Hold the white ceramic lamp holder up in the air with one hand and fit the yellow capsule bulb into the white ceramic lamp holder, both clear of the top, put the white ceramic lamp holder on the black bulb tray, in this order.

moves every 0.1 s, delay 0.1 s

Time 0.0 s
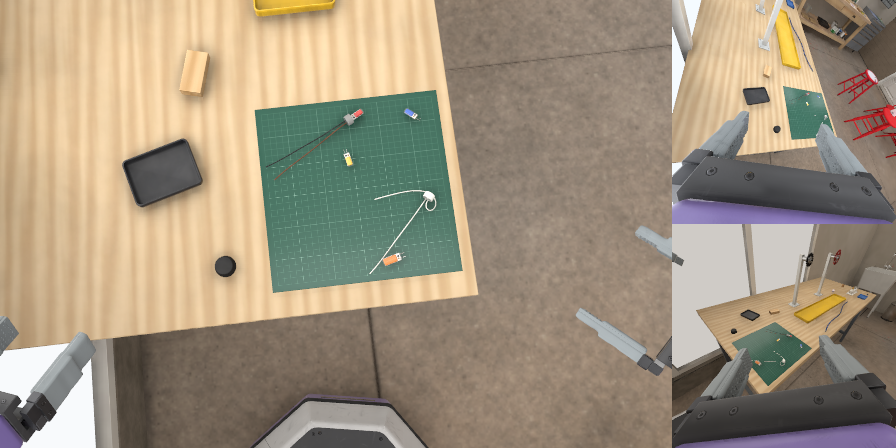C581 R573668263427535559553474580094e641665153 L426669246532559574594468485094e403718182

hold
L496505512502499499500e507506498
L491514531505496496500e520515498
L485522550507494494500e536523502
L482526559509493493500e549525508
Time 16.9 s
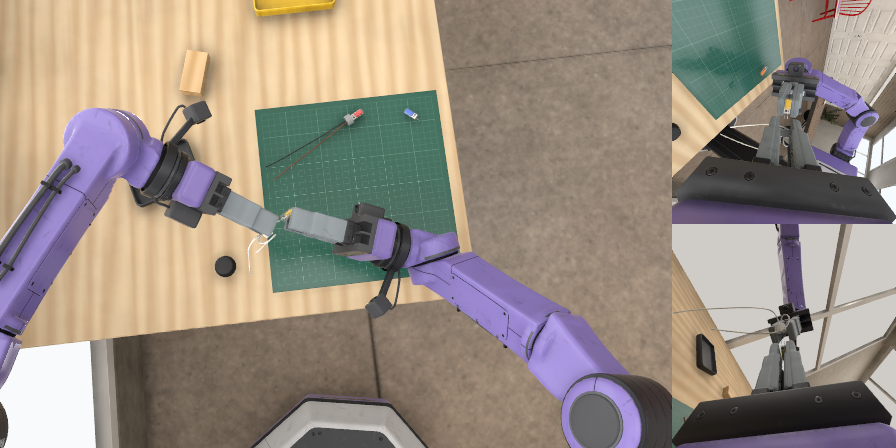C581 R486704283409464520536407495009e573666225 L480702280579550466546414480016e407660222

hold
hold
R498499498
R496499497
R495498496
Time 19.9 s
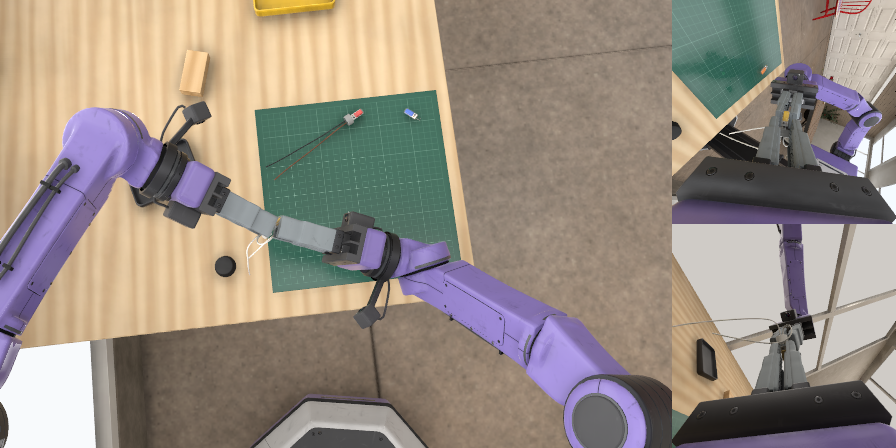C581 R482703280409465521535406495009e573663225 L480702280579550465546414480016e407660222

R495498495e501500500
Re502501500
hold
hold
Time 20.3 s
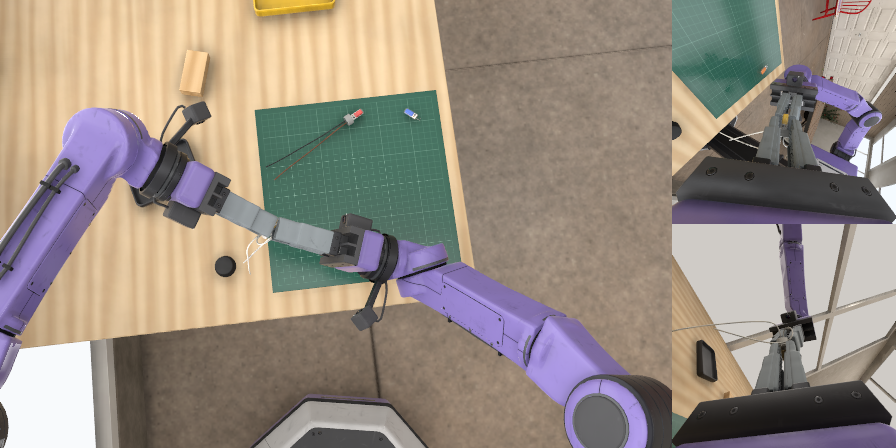C581 R481703279409465521535406495009e573663225 L480702280579550465546414480016e407660222

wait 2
R498499498
R499499499
R500500500
R501500501
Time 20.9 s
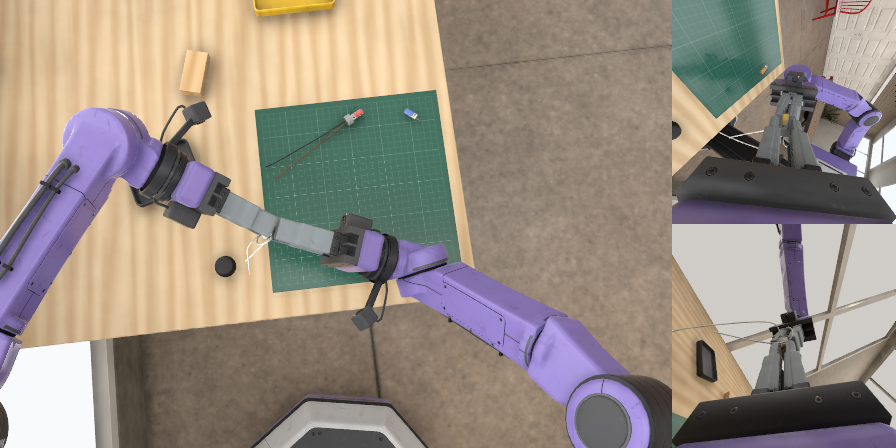C581 R481703279409465521535407495009e574664225 L480702280579550465546414480016e407660222

R502501501
hold
hold
L500500500
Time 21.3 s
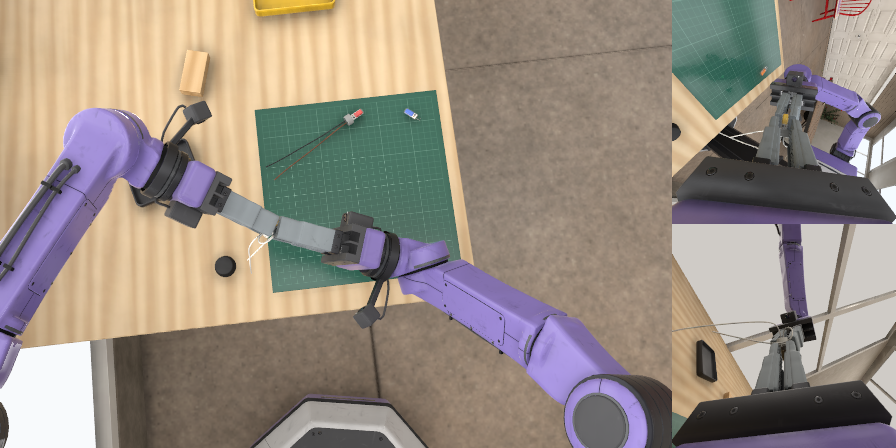C581 R482703280409464520535407495009e573664225 L480702280579550466546414480016e407661222

hold
hold
R501500500500500500516
hold
hold
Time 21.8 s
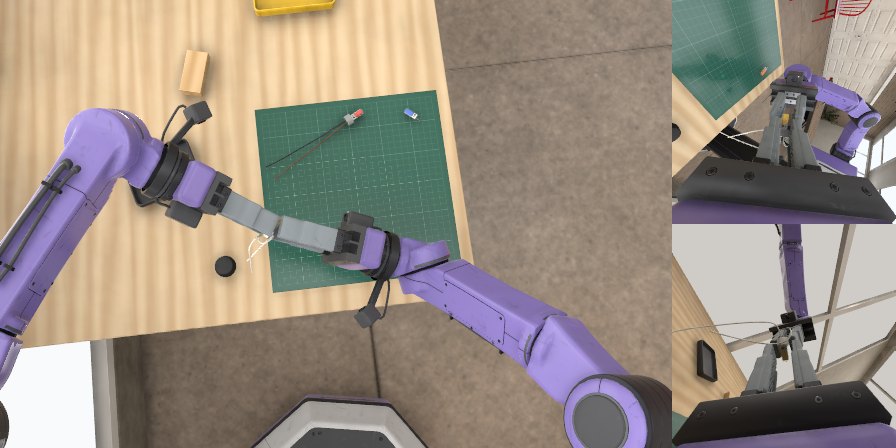C581 R482703280409464520535407495025e573664225 L480703280579550466546414480016e407661222

hold
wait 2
R508502501
R518505501
R531507500
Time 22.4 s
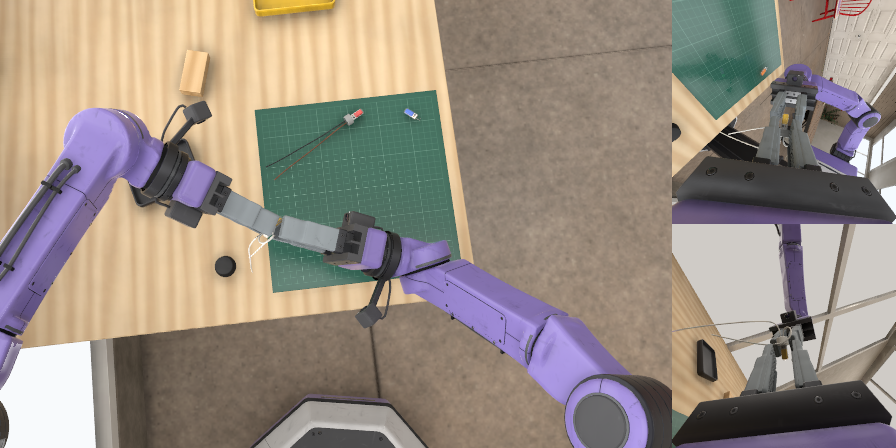C581 R483704280409464520535407495025e573664225 L480702280579550466546414480016e407661222

R540507498 L500500500
R545505496 L494499501501498504500
R546502494 L487499503502496508500
R546499492e531491493 L478499505505493513500
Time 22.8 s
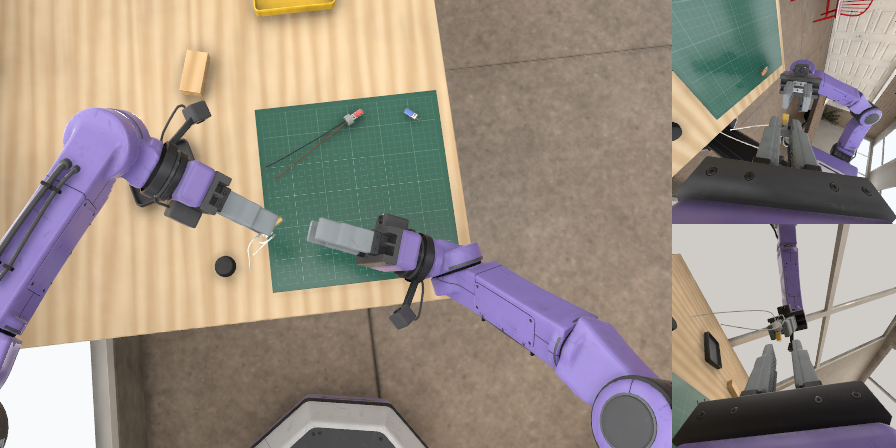C581 R496706280409465520535407495025e580663225 L479703281579552466548414480016e407660222

R545497491500500500503e533492491 L473501507506491516500e484485488
R543495490 L469503508508490519500e482484485
R539495490500499500504 L468505509508489519500
R532495492 L467506510509490520500
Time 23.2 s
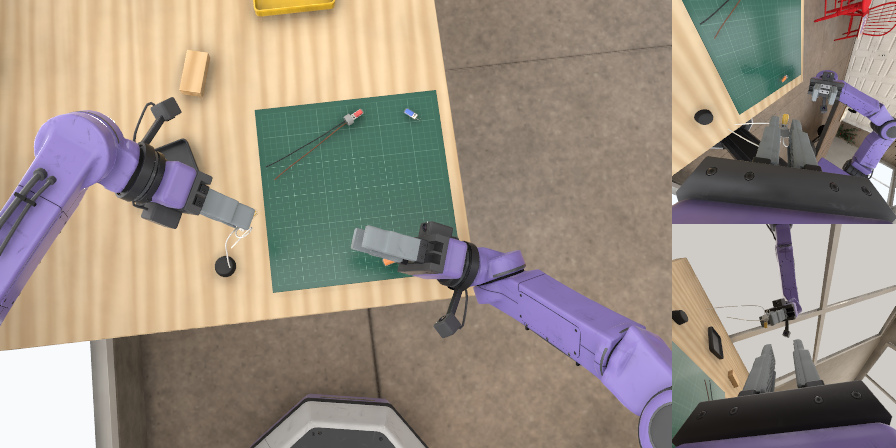C581 R510705277409465521535406495030e590660222 L471703283571567478564426480016e402656218

R524495494500499501503 L466508510509489519500
R514497496 L467510511510490519500
R506498497500500500503 L468512511511490518500
R502499499501500500500 L468514512512490518500
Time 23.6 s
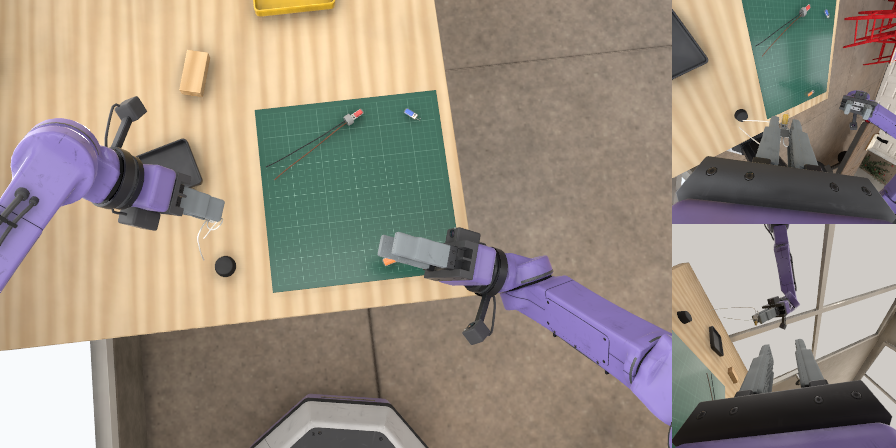C581 R518704275409464520536407496036e596658220 L460706286556582494581444482016e397651213

R500499500501500500503 L469516513513490518500
L469518514513490517500
R500500500500500500503 L470520514514491517500
R500500500 L471523515515491517500
